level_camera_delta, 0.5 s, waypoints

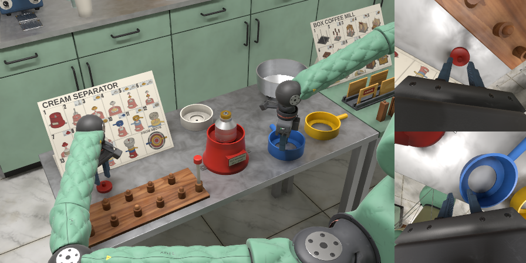R 272 965 1194, 0 100 0, 35 0 94, 32. L -355 995 1075, 0 100 0, -61 0 -79, 35. Base. Camera 1046, -2 60 80, 100 3 0

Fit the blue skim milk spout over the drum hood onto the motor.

R502542501501500500500 L500500500 B500500500
